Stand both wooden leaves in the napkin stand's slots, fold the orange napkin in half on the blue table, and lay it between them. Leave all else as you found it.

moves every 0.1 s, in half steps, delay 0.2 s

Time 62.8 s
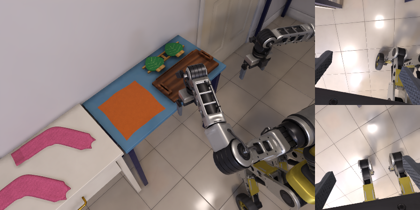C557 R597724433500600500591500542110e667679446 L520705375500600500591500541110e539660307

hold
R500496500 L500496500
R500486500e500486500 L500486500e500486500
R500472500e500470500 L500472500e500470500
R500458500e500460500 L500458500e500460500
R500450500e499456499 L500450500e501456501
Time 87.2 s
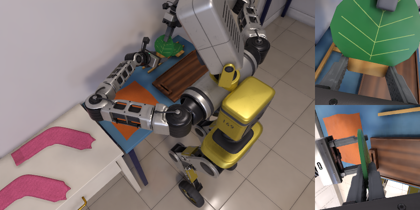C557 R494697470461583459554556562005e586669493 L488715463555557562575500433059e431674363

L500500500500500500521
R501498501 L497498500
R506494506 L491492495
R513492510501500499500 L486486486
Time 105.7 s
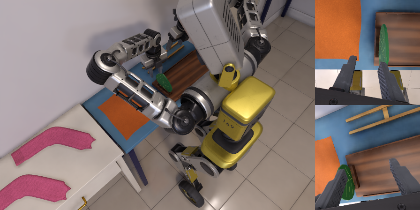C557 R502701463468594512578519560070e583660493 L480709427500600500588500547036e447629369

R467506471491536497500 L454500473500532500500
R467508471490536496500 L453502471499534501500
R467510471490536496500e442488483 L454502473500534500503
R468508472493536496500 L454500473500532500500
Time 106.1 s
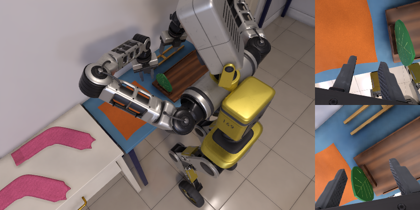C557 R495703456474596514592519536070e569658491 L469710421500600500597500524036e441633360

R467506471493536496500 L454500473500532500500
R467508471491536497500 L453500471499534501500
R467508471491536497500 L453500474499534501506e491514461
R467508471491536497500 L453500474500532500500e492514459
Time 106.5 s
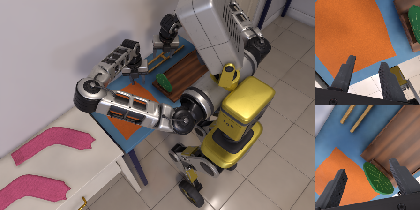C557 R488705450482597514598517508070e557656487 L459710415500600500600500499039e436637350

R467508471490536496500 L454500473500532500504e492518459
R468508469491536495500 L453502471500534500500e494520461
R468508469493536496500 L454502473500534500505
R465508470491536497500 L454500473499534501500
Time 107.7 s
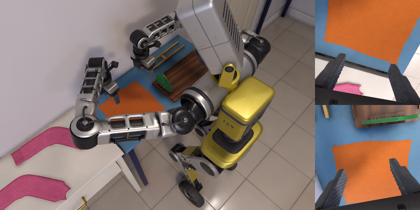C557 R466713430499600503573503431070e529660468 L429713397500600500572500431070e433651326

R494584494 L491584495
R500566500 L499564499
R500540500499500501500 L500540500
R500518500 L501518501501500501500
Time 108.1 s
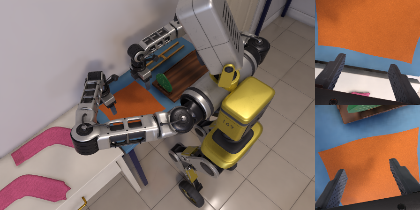C557 R463730428501600501564500423070e525669465 L425730394500600499565499424070e432658324

hold
hold
hold
R500512500 L500512500
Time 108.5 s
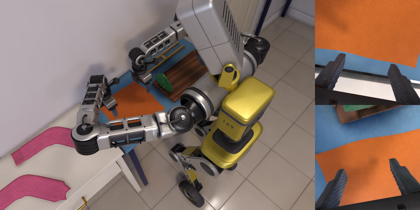C557 R463733428500600500564500423070e525672465 L425733394500600500564500424070e431660325

R501530501 L500528500
R501554501500498500500 L501552499500498500500
R500570503 L503572500e493532510
R501572501500496500500 L503574500500498500500
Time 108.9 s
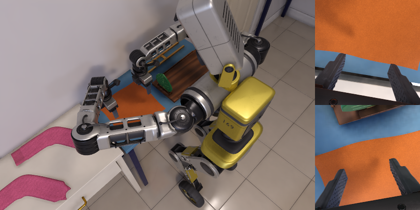C557 R464738428500600500564500424070e525673465 L425737394500600500565500424070e431660325

R500560500 L501562501
R500544500 L500544500
R500530500 L501528499
R500516500 L500516500
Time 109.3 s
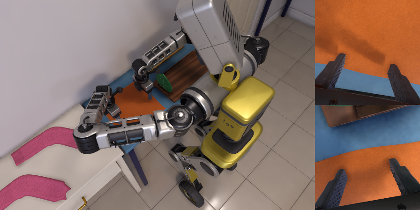C557 R464752428500600500566500425070e524681464 L425752394500600500566500425070e429666328

R500508500500500500490 L500508500500500500490
L499506501
R500508503500500500490 L497506503500500500490
R499508504
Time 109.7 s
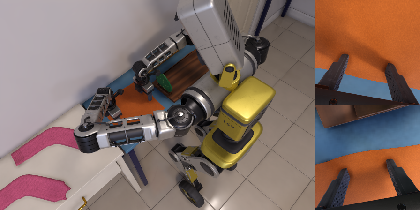C557 R464754428500600500566500425061e524683463 L426754394500600500566500425061e429668330

R497508506500500500490 L497506503500500500490
R497508506500500500490 L497506503500500500490
R499508504500500500490 L497506503500500500490
R497508506501502499490 L497506503500500500490
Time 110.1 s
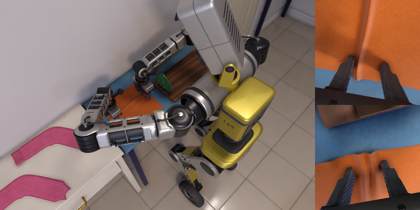C557 R463754428500600500566500425043e524683463 L425754395500600500566500425042e429668330

R497508506501502499490 L497506503500500500490
R497508506500500500490 L497504503500500500490
R499506504500500500490 L496504501500500500490
R499506504500500500490 L496504501500500500490
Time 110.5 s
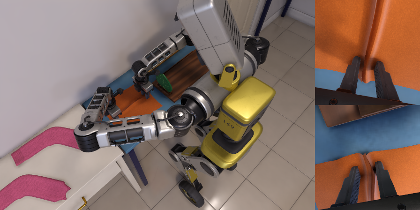C557 R463754429500600500566500425026e524683463 L425754395500600500566500425024e429668330

R499504504500500500491 L496502501500500500492
R499504504500500500492 L497502503500500500493
R499502504 L497500503500500500495
R499502504500500500495
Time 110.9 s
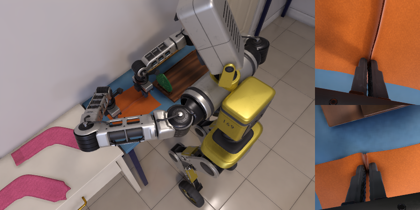C557 R463754429500600500566500425007e524683463 L425754395500600500566500425004e429668331

hold
hold
R497490506 L497488503
R496476507 L494474506
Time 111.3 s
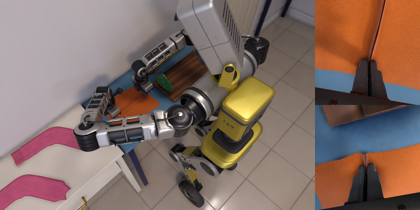C557 R463754429500600500566500425003e524683463 L424754396500600500566500425002e429668331

R490450510 L490450510
R486430517 L485430516
R476418527 L476418527e502468510
R470414535 L470416537e500466525
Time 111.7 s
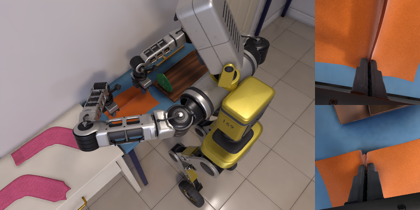C557 R461746431500600500566500425003e524680463 L423746397500600500566500425002e429666330

R461418543 L463418545e499470538
R460426547 L460426547e499474544
R468452536 L467450537e501482537
R485478519 L483478520e500494520
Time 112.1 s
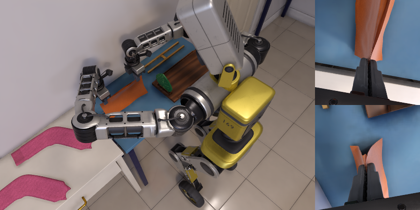C557 R454729439500600500566500425003e523671462 L416728406500600500566500425002e429660335

R507506490 L508508489e500504489
R529526467 L529528464e501508462
R542538454 L540538453e503510448
R543538453 L542538451
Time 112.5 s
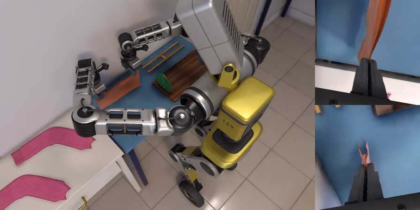C557 R452725441500600500566500425003e521668460 L414725407500600499566500425002e429658339

R540540453 L540538453
R539540454 L540540455
R540542455 L540544455
R539544457 L537546455
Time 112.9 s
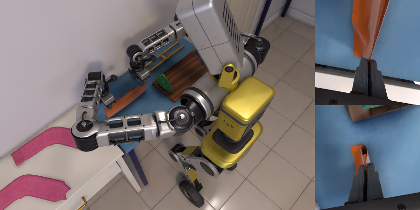C557 R461734430500600500566500425003e524671464 L423733397499600500566500425002e430661328

R537546458 L536544457
R536548457 L536546457
R536548460 L535548458
R533546463 L533546463
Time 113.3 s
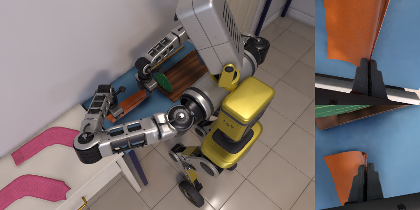C557 R470744421500600500566500425003e525676465 L431743387500600500566500425002e432665320

R525534471 L525534471
R517522480500502500528 L515522481500500500528
R508510491 L508512491
hold
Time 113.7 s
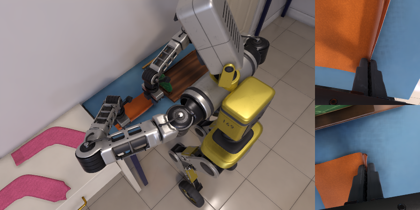C557 R476752414500600500566500425003e525681464 L437752380499600500566500425002e434669314

hold
L500498500
R501492499 L501490499
R504480496500500500508 L503480497500500500508
R510470487 L510470487
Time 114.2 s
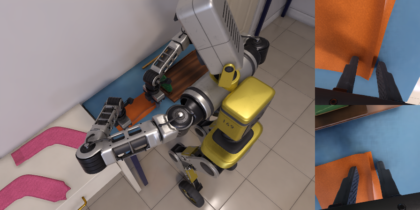C557 R477753413500600500565500424031e525681464 L438753380500600500566500425030e434670313

R517466480500500500505 L518466478500500500510
R519472477 L519472477
R517484483 L514484483
R508494491 L508494491
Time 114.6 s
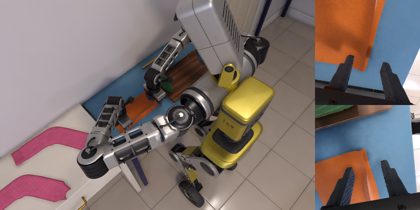C557 R479747411500600500565500424044e525678464 L440747377499600500566500425044e436669309

hold
hold
hold
R500508497 L501508496
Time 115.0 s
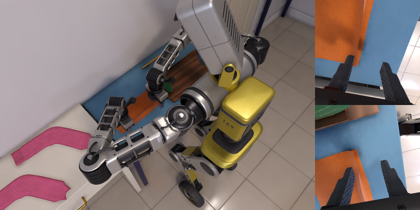C557 R481745408500600500565500424044e525677464 L443745375499600500566500425044e438670305

R501516496500498500500 L501516493
R503518494 L503518491
R500518494500498500500 L501520493500498500500
R497522500 L499524499
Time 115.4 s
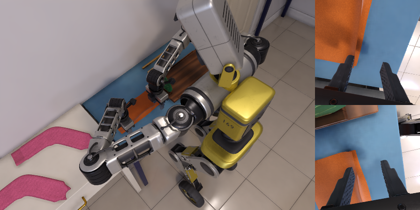C557 R481747408500600500566500425044e524678464 L443747374500600500566500425044e438670305

R493526507 L493526507
R489522514 L489520514
R486514517 L486514517
R486508517 L486508517
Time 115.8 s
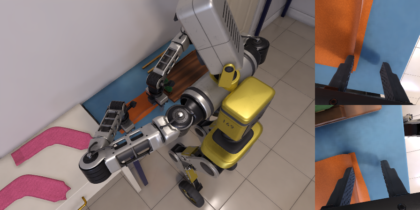C557 R480752408500600500567500425044e524681463 L442752374500600500567500425044e437671306

R486506514 L486504514
R489506512 L489504512
R490506510 L490506510
R492504511 L490504510
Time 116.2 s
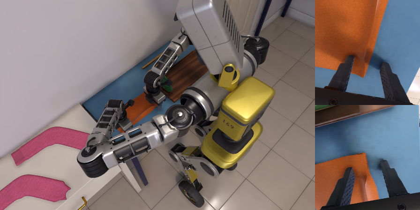C557 R477754411500600500567500425044e524682463 L439754377500600500567500425044e435671311

R490504513500500500493 L489502512500500500493
R492504511 L492502509
R493504507499500499493 L494502506500500500492
R494504506 L496502504
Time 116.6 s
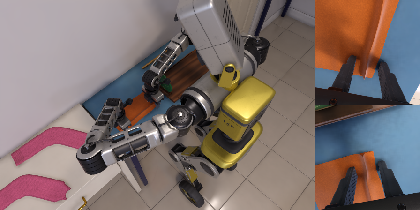C557 R475754414500600500567500425036e525682463 L437754380500600500567500425036e434671313

R496504504500500500493 L496502504499500499492
R494504506 L496502504
R496502504500500500493 L496502504500500500493
R496502507 L496500504
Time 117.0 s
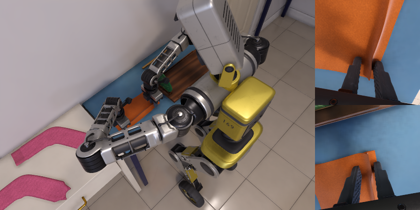C557 R474754415500600500567500425022e525682463 L436754381500600499567500425021e433670315

R496500507500500500494 L494498506500500500494
R494500506 L494498506
R496498504500500500495 L496498504500500500495
R496498504 L496498504
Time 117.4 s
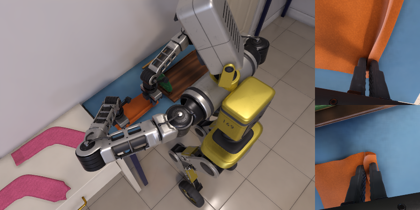C557 R473754416500600500567500425009e525682464 L435754382500600499567500425007e433670316

R496498504 L496498504
R497500503
hold
hold
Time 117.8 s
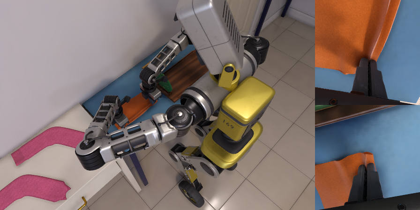C557 R473754417500600500567500425002e525682464 L435753383500600499567500425002e433670316

R504500496500500500511 L503500497500500500511
R507498493500500500521 L507498493500500500521
R508498491 L508498491
R508498491500500500509 L508498491500500500509
R508500491 L508500491
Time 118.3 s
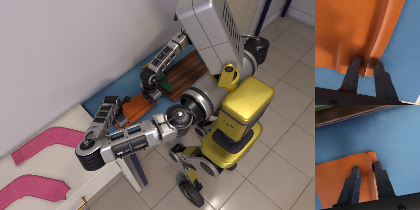C557 R473753416500600500567500425023e525682464 L435753382500600499567500425023e433670316

R507500493 L507502493
L504502496
hold
hold
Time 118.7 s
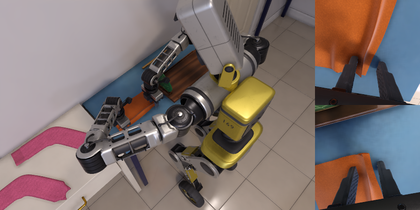C557 R475753414500600500567500425032e525681464 L437753380500600499567500425032e434671314

R500502500504500504500 L499502499507500504500
R500504500510500510500 L500504500511500508500
R501504499510500510500 L501504499509500508500
R500504500507500504494 L500504500506500506494
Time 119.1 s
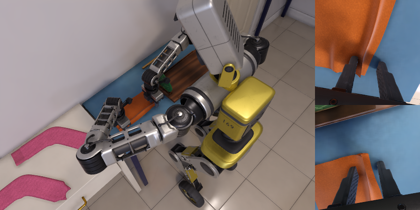C557 R475753414499600501567501425032e525681464 L437753380499600501567502425032e434671312

R497502503 L497502503
R494502506501500501494 L496502504501500501494
R493504507 L494502506
R493504507500500500495 L494502506500500500495
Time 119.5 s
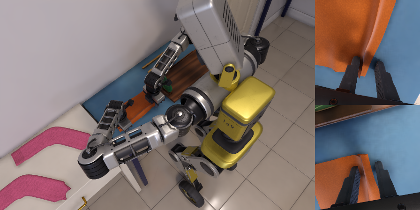C557 R475754414495600507567508426026e524680463 L437754380494600506566508426026e436671310

R492504509 L493502507
R493504510500500500494 L494502506500500500494
R493504510 L496502507
R496504507501502501496 L494502506500500500497
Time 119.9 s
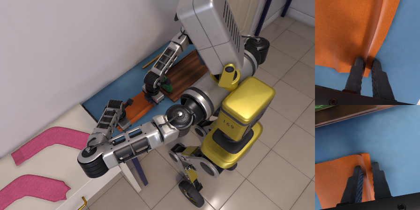C557 R474754415495600506567508426017e524680463 L436754381494600506566509426015e435671311

R494502506 L494502506
R494504506 L496502504500500500495
R494504506500500500495 L496502504
L496502504
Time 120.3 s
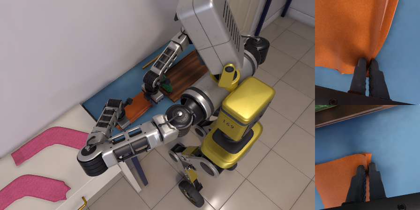C557 R473754416494600507566509426007e524680463 L435754382494600506566508426007e434671312

R499502504 L496500504
R499500504
L499498501
hold
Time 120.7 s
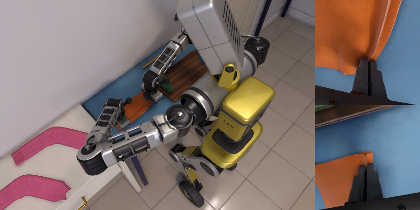C557 R473754416494600506566509426002e524680463 L435754383494600506566508426002e434671313

hold
hold
R500502500496500496500 L499504499496500496500
R500504500491500492510 L500506500491500492510
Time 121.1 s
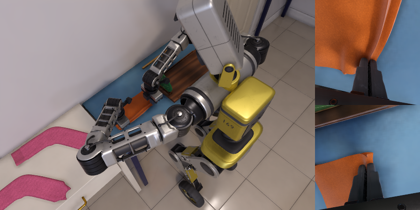C557 R473754417494600507566509426002e524680463 L435754383494600506566509426002e434671313

R497506503493500493508 L497504503491500492507
R496506504496500496508 L496504504496500496506
R494504506 L494504506
R493504507500500500513 L494504506500500500507
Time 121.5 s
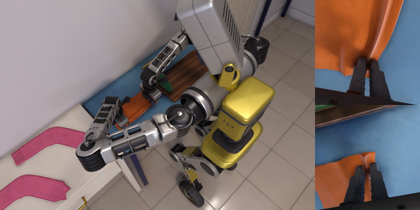C557 R472754417499600502567502425010e524681463 L434754383499600502566502425010e433671315

R493504507 L493504507500500500500e497494511
R494506506500500500506 L492504509500500500508
R493506507 L492504509
R494504506 L494502506
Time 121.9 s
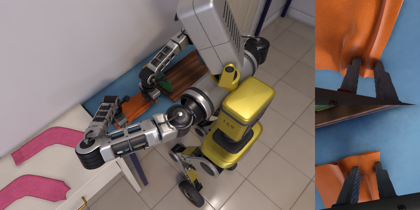C557 R471754419499600502567502425031e524681463 L433754384499600501566502425031e432670317

hold
R499502504 L496502501
R500494503 L497492500
R501482499503500503503 L500480497501500501503
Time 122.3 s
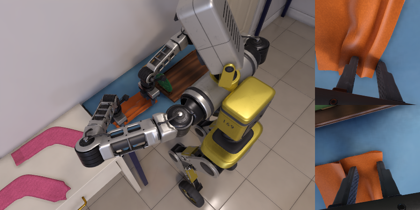C557 R470754419499600501566501425031e524682463 L432754385499600501566502425031e432670319

R511470486504500504500 L512470487504500504500
R521466476507500507500 L524466476507500507503
R522478474506500506500 L524478473506500506500
R518492478504500504500 L517492480504500504500
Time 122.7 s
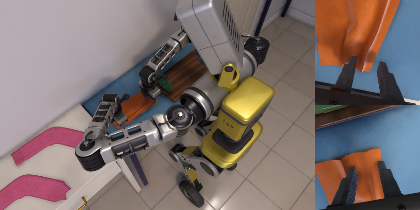C557 R472749418497600504566505425034e525679464 L434749384497600503566505425036e433669315

R511500488 L510500490
R504500496500500500503
hold
hold
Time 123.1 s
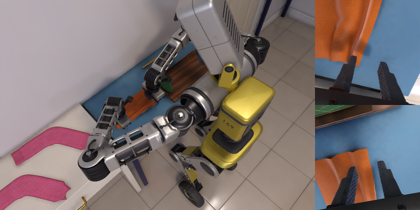C557 R475747414494600507566509425034e524677464 L437747380494600506566509425036e437670308

hold
hold
R493502507497498497495 L490502510497500497496
R488504513494498494492 L481504520494500494493
R485510516493500493500 L481510523493500493500
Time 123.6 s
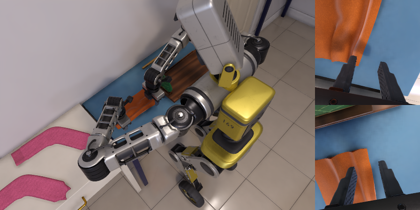C557 R475747414495600506566508426037e524677464 L437747380494600506566508425036e437670308

R488518513491500492500 L486518517491500492500
R493524507 L493524507
R497524503499500499493 L499524501499500499493
R500516500 L500516500
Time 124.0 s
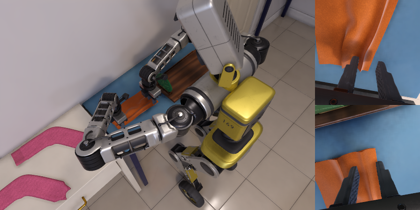C557 R472750417500600500567500426029e525679464 L433750384500600500566500425029e433669316

R500510500 L500508500
L500504500
hold
hold
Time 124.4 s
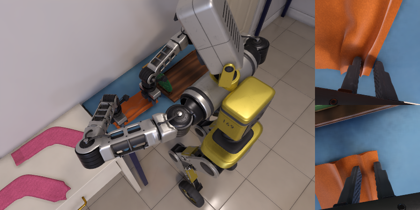C557 R472754417500600500567500426022e524681463 L433753384500600500566500425022e432670318

R500500500500500500490 L500500500500500500489
R500500500500500500489
hold
R499500501
R499500501500500500495 L499500501500500500489
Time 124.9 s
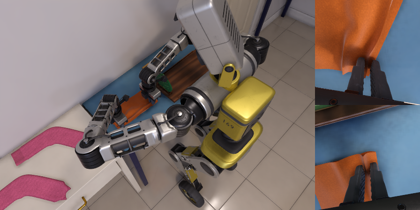C557 R472754417500600501567500426011e524681463 L433753384500600500566500425011e432670318

R500500500500500500495
R500500500500500500495
hold
hold
hold
